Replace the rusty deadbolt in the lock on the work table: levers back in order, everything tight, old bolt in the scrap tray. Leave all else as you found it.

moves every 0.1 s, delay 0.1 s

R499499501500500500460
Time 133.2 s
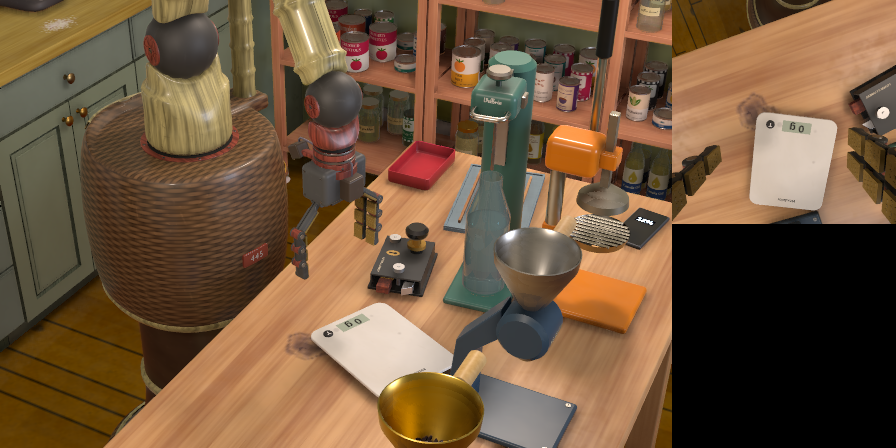C533 R498746608500600501569500572132e458596662

R504497507500510500460
R512496518500525500460
R521494531500537499500
R528494542500543499500
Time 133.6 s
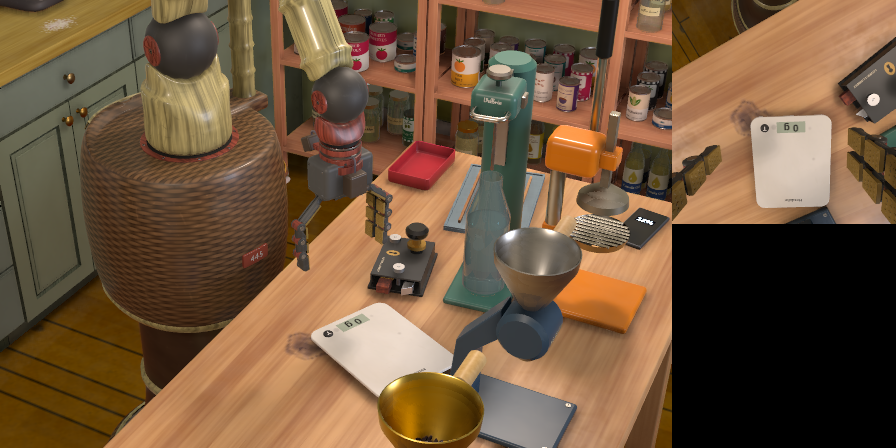C533 R502745614500600500588500548127e459595665

R532495547500547499460
R533496547501549499460
R532498546501550499460
R531499545501550499460
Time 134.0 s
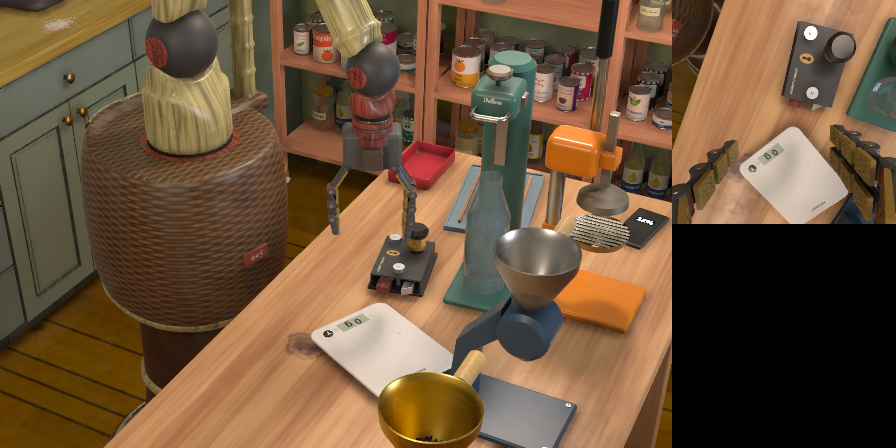C533 R516744633499600499598501482093e463594674

R530500545501549499467
R531500546501548498500
R530501545501546498500
R525501538501543499500
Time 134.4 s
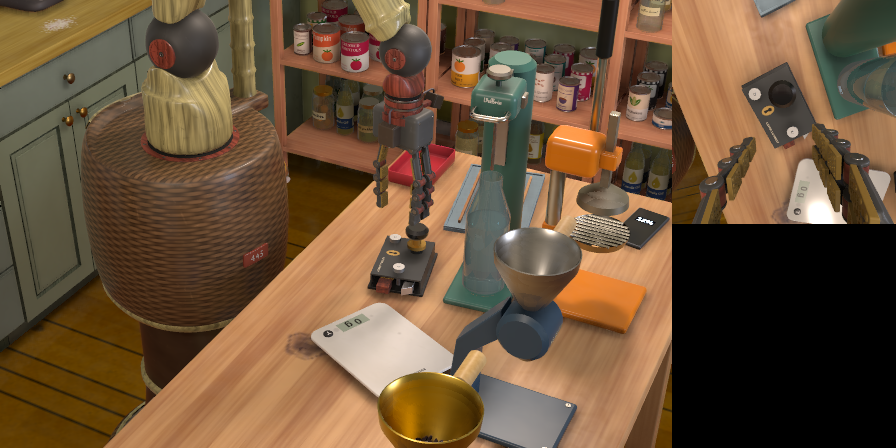C533 R529744651499600499565499424060e468594681

R518500526502535499500
R509499512501520499500
R501499503501507499500
hold
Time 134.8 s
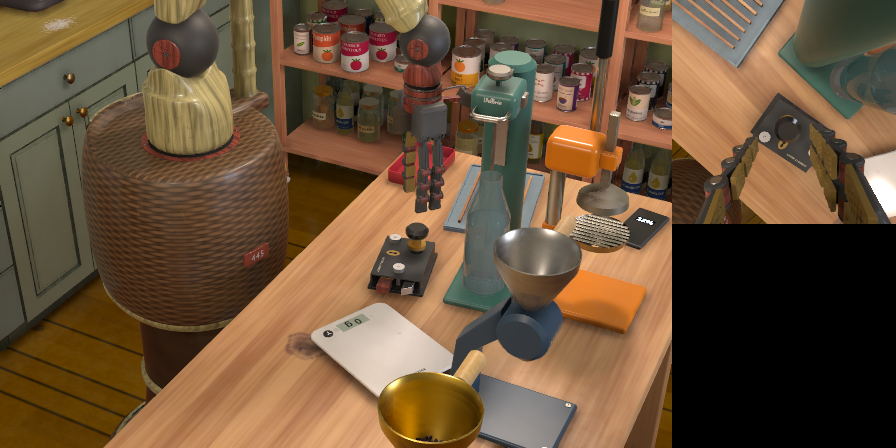C533 R534745658499600499538500407060e471595683

hold
hold
hold
R498497501
hold
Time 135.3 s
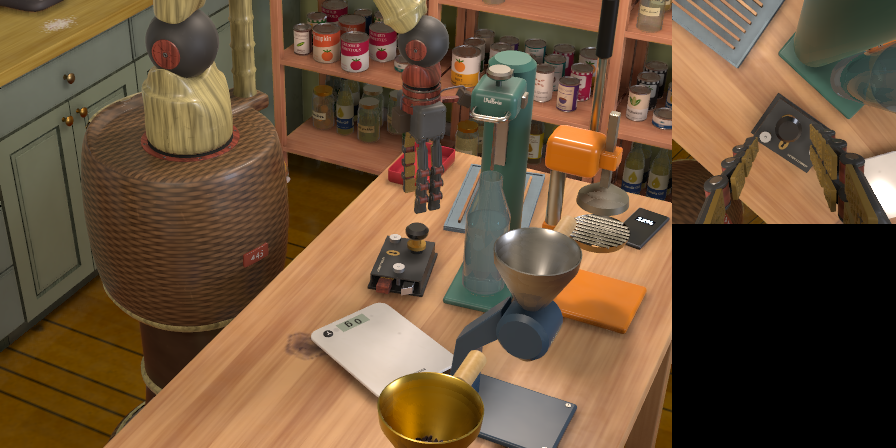C533 R534745658500600500538500407060e471595683

hold
hold
hold
R499509498
R498519496
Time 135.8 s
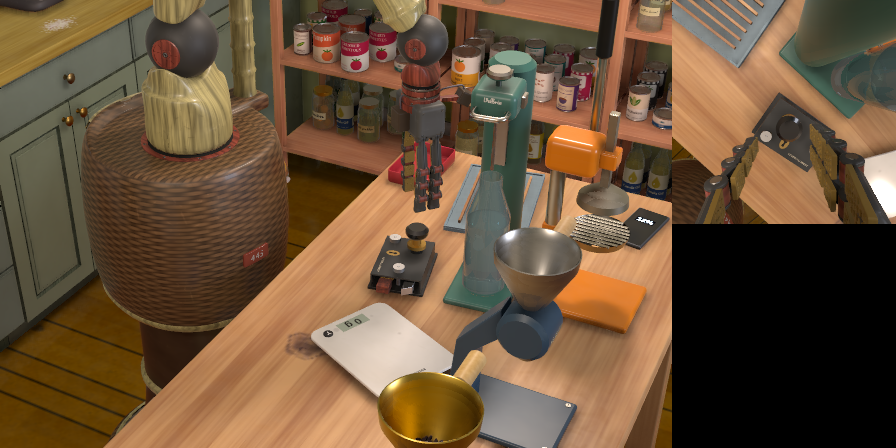C533 R534745658500600500538500407060e472595683

R498526495
R499525495
R499523497
R499519499
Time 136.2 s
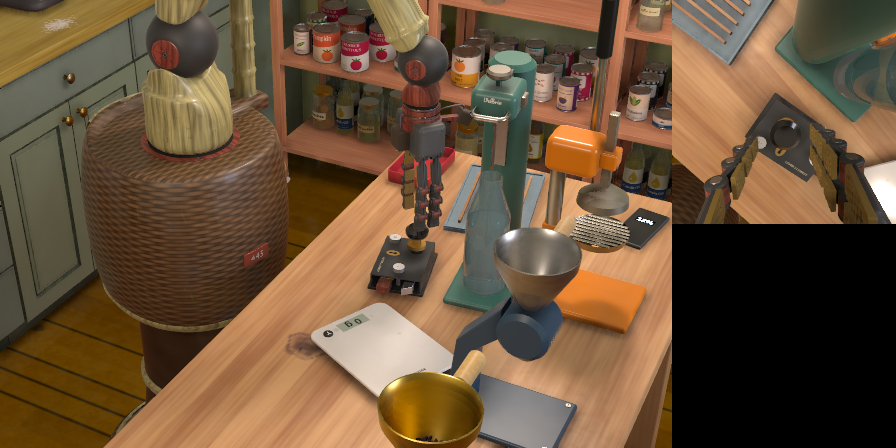C533 R533756656499600500538501407060e479601679

R498513500
R498509501
R498504500
R499501500
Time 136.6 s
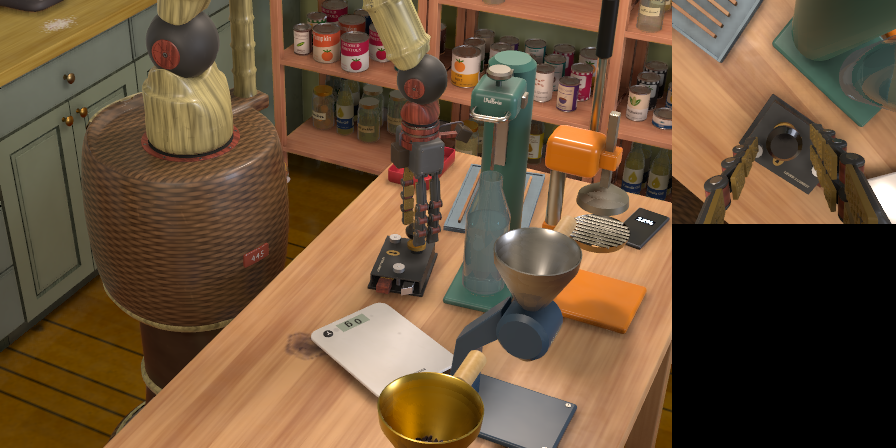C533 R533761656499600500538500407060e482603678

hold
R499498500500500500476
hold
hold
hold
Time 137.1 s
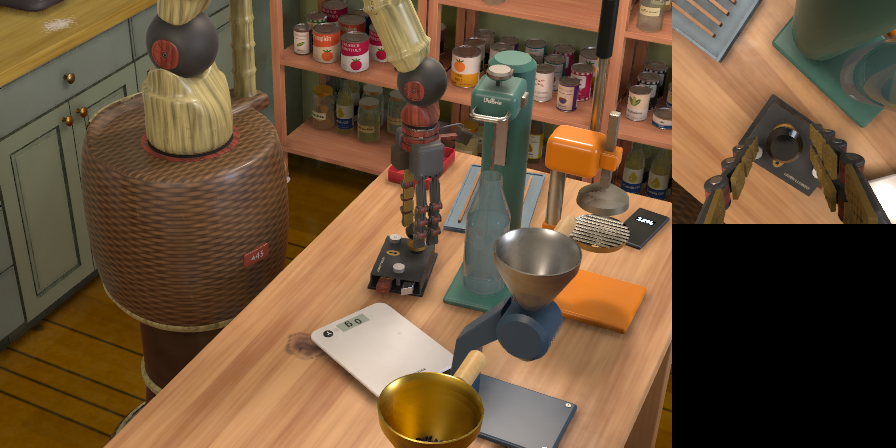C533 R533762656499600500538500407060e482603678

hold
hold
hold
hold
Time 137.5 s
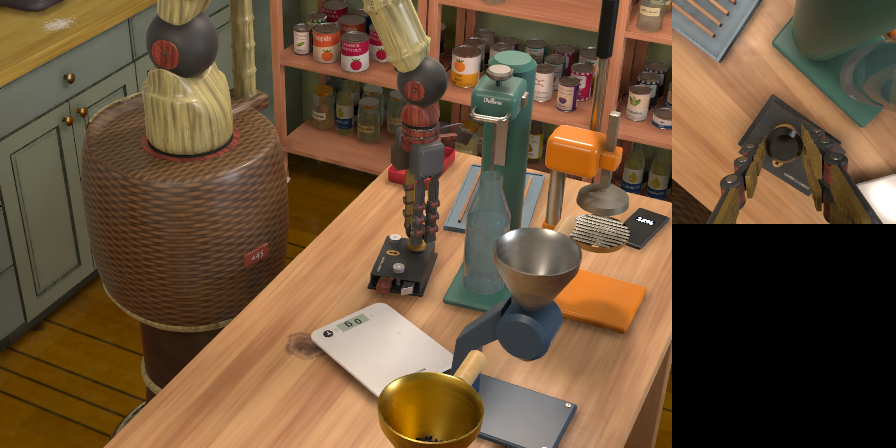C533 R533762656499600500538500407040e482603678

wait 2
R498499500500496499500
R498500500500491499500
R498501500500484500500
R499501500500478500500
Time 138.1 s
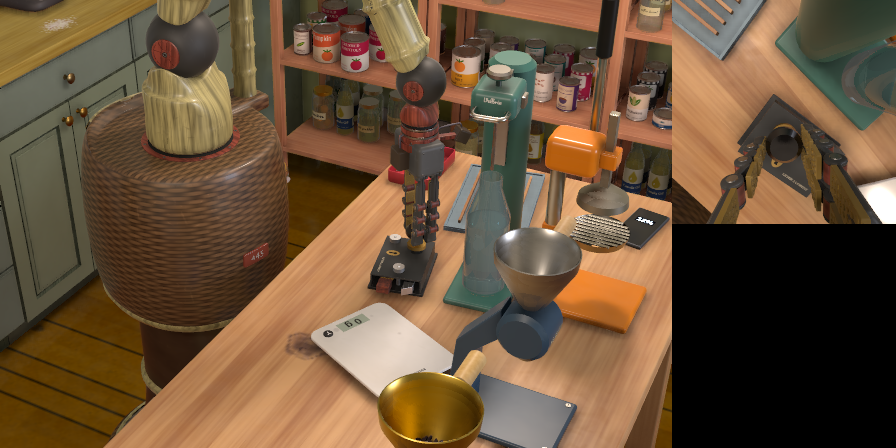C533 R533762656500600500545500411040e482603677

R499501500499468500500
R498501501499459500500
R498500501499450500500
R498500501500444500500
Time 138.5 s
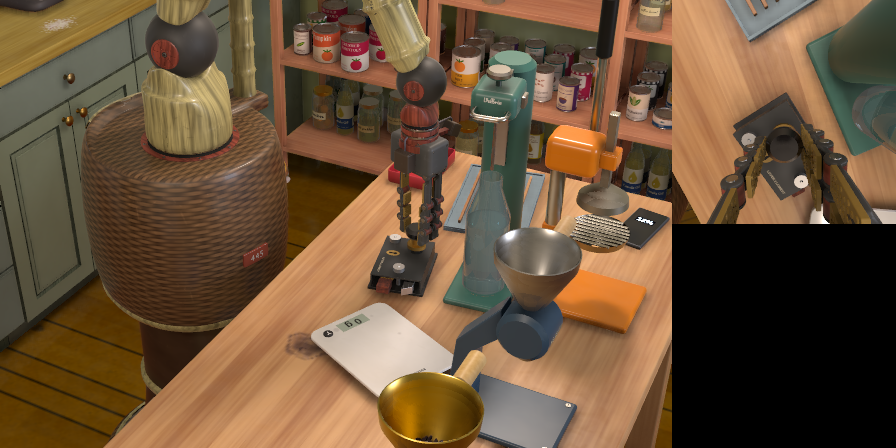C533 R534762656500600500581500442040e482603678

R498499501500441500500
R498499501500440500500
R498499501500442500500
R498499500500444500500
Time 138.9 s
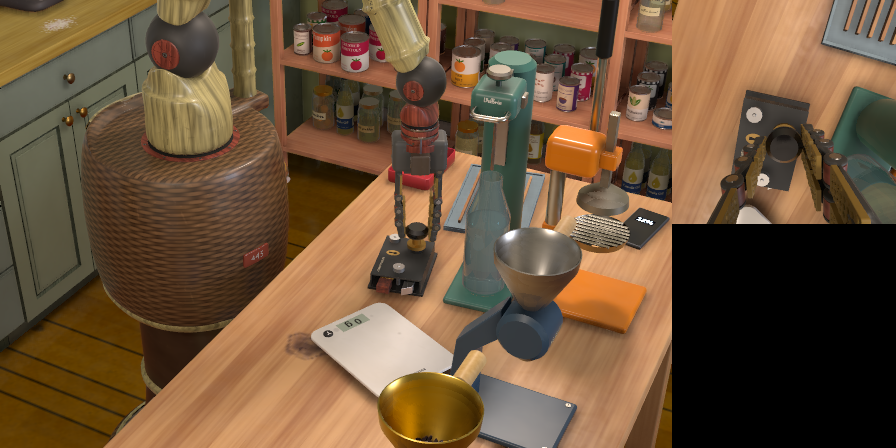C533 R534762656500600500598500520040e482603678

R498499500499444500500
R498499500499444500500
R498499500499445501500
R498499500499445501500
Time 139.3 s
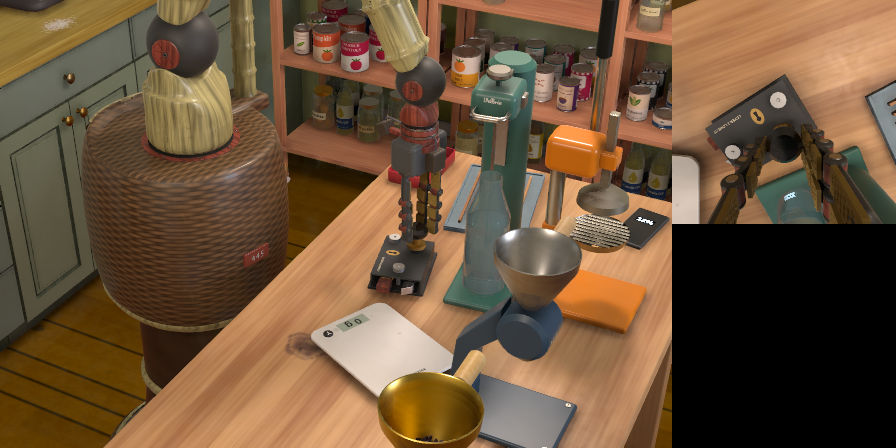C533 R534762656501600500555499583040e481603678

R497499500499445501500
R497499500499444501500
R498499500499444500500
R498499499499445500500
